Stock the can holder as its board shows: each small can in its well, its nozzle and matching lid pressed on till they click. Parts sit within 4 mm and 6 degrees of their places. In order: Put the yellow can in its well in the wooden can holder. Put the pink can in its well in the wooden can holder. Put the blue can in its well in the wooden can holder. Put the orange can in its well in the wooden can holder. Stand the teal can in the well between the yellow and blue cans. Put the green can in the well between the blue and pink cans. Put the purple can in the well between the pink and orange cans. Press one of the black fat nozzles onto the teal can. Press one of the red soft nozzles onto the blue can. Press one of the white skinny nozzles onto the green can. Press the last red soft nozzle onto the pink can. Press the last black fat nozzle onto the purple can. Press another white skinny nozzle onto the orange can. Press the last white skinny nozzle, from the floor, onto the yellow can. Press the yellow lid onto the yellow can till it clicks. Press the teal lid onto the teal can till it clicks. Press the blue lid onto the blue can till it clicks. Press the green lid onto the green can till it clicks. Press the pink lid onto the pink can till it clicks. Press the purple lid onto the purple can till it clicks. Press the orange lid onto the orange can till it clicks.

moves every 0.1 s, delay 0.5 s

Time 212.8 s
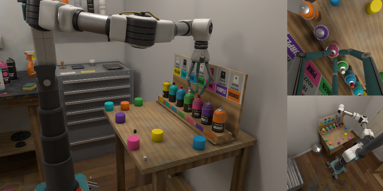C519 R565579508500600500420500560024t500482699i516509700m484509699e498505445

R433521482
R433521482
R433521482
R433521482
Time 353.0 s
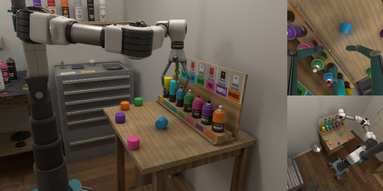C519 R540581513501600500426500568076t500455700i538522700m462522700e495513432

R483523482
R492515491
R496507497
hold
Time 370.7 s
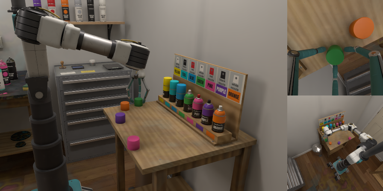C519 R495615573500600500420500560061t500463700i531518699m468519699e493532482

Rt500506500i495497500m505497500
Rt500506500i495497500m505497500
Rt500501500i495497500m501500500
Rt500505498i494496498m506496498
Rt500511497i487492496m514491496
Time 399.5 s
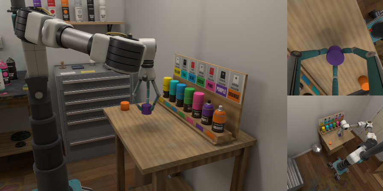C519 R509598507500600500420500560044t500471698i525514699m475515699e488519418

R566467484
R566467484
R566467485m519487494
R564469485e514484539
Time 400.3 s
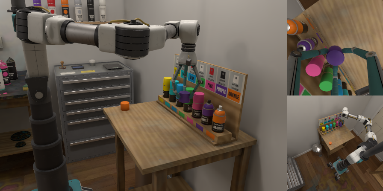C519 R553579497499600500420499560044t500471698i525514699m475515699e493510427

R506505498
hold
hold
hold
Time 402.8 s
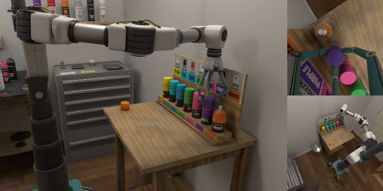C519 R577585491501600500420501560045t500471698i526514699m475515699e498511442

R498498500
R498494500500499501500
R498490500
R498488501
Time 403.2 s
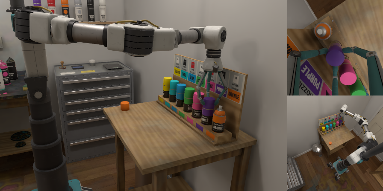C519 R577585491501600500420501560046t500471698i526514699m475514698e498512442

R498488501500500500500
hold
hold
hold
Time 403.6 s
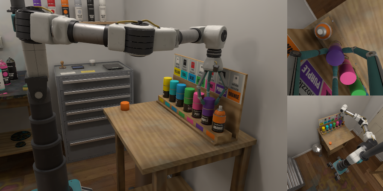C519 R577585491501600500420501560046t500471698i526514699m475515699e498512442

hold
R498502501
R498506500
R498507500
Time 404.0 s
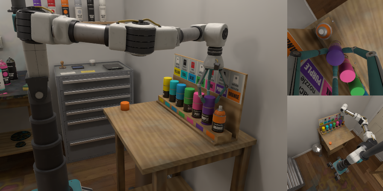C519 R577582491500600500420500560046t500471698i526514699m475515699e498510442

hold
hold
R497498500
hold
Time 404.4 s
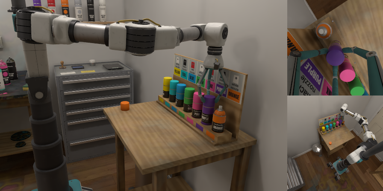C519 R577583491500600500420500560046t500471698i526514699m475515699e498510442

hold
hold
Rt500509498i486492496m513492496
Rt500502499i497498499m503498499
Rt500499500i501500500m499500500
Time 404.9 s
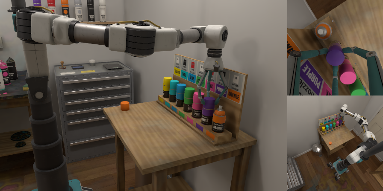C519 R577585491500600500420500560046t500471698i526514699m475515699e498511442

Rt500499500i501501500m499501500
R498498501t500499500i501501500m499501500
Rt500498500i502501500m498501500
Rt500495500i504503500m496502500
Rt500496501m496502500
Rt500497501
hold
Rt500499500
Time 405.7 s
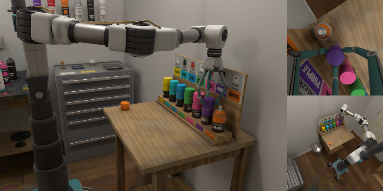C519 R577584491500600500420500560051t500469698i528515699m473516699e498511441

hold
hold
R498487500e501493502
R497474501e501488501
R490458506e500480496
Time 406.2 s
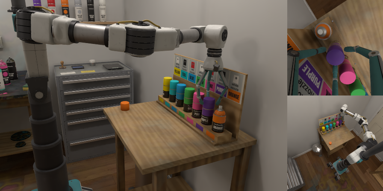C519 R577584491500600500420500560061t500463699i532518699m469518699e498511442

R479453513
R464466523
R451487531
R443505536
R440515538
R439520539
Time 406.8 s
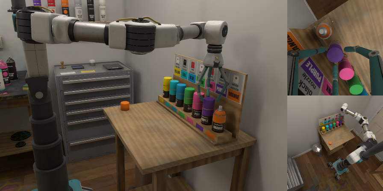C519 R576579491500600500420500560061t500463699i532518699m469518699e498508441

R439522539e498512496
R438522539e499510499
R438522539
R438521540
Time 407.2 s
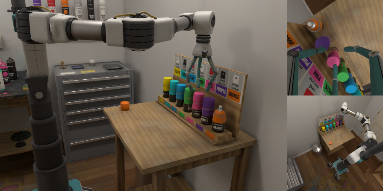C519 R564572499501600500420501560061t500463699i532518699m469518699e497506436

R438522539
R439522540
R439522539
R439522540
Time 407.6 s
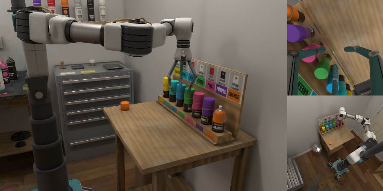C519 R545579511501600499420501560061t500463699i532518699m469518699e496510434

R439522539
R439522539e503515529
R439522539
R439521539
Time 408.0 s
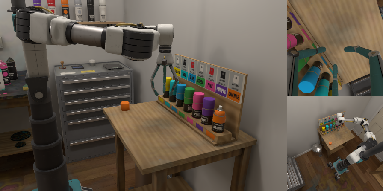C519 R526586524501600500420501560061t500463699i532518699m469518699e496514437

R439522539
R441521538
R444520536
R454518529
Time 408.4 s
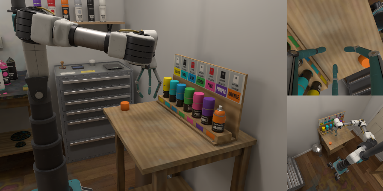C519 R507593536500600500420501560061t500463699i532518699m469518699e497520445

R465515521
R479510512
R489505506
hold
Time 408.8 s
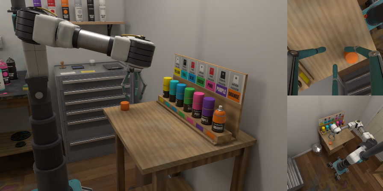C519 R488600548500600500420501560061t500463699i532518699m469518699e497526458

R498500501
hold
hold
hold
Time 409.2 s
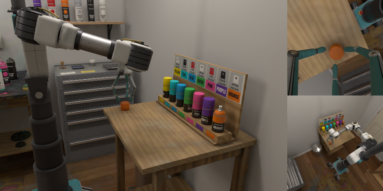C519 R476606556500600500420500560061t500463699i532518699m469518699e496531467

hold
hold
R500500501
hold
hold
R499499500
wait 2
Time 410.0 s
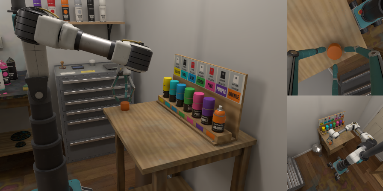C519 R475606556500600500420500560061t500463699i532518699m469518699e496531467

R499508501
R499518501
R499524501
R499524501
R499516501
hold
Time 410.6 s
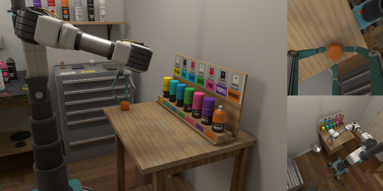C519 R475607556500600500420500560061t500463699i532518699m469518699e496531467

hold
hold
hold
Rt500502500i498499500m502499500
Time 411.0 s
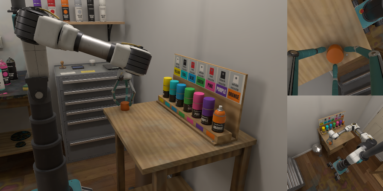C519 R475614557500600500420500560061t500463699i532518699m469518699e495534467

Rt500504500i496498500m504498500
Rt500504500
Rt500504500i496498500m503498500
Rt500504500i496498500m503498500
Rt500504500i496498500m503498500
Rt500501500i499500500m501500500
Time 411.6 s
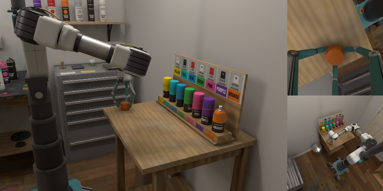C519 R475615557500600500420500560060t500463699i532518699m469518699e494536467

Rt500506499i492495498m508495498
Rt500512497i484490495m516491496
Rt500516495i479487493m521488493
Rm520488494
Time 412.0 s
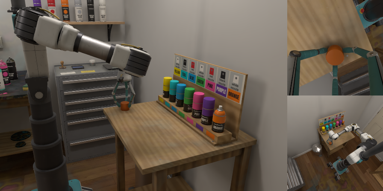C519 R475615557500600500420500560050t500469699i527516699m473516699e494536467

hold
Rt500514497
hold
hold
R500487499
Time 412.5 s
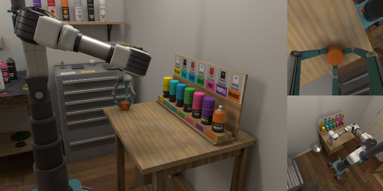C519 R475615557500600500420500560045t500471698i525515699m475515699e494536467

R504475496
R517464487
R530462476
R543465466
R551469460e505472453
R554473457
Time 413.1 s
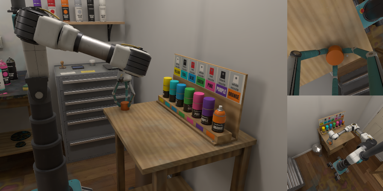C519 R475615556500600500420500560045t500472698i525515699m475514699e494535467

R556474456
R556475456
R556476456
R556476456
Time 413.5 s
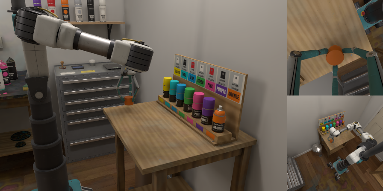C519 R483604551500600500420500560045t500472698i525515699m475514699e497529460

R556476456
R557475456m520490494
R557475456
R556476455e495484479
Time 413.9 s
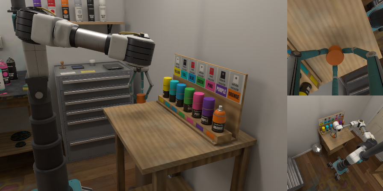C519 R501596537500600500420500560045t500472698i525515699m475514699e497521445

R556476456e495483481
R556476456
R556476456
R556475456
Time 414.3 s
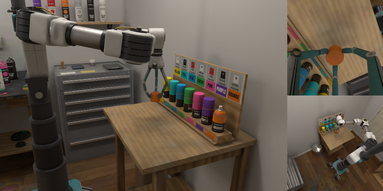C519 R520588523500600500420500560045t500472698i525515699m475514699e495516434

R556475455
R556475455
R556475456
R556475456e506486516
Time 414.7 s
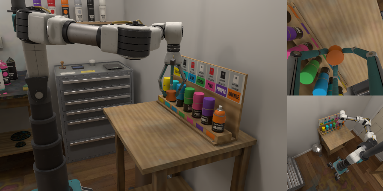C519 R538581509500600500420500560044t500472698i525514699m476515699e494511428

R555477457
R553485458
R547496461
R534510472
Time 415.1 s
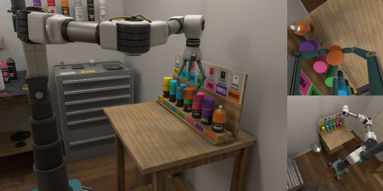C519 R557574495499600500420499560044t500472698i525514699m476515699e494508427

R519518484
R507516493
Ri479489494m519489494
R498503500
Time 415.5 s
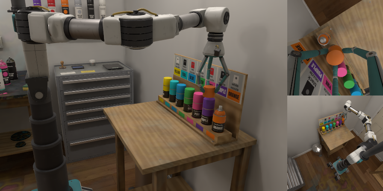C519 R575567481499600501420499560044t500472698i525514699m476515699e496503433

hold
hold
hold
hold
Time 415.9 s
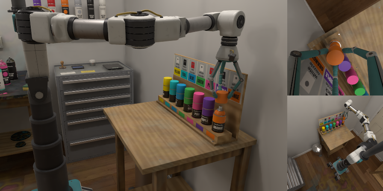C519 R584572474499600500420499560044t500472698i525514699m476515699e498504440

hold
R497498501
hold
hold
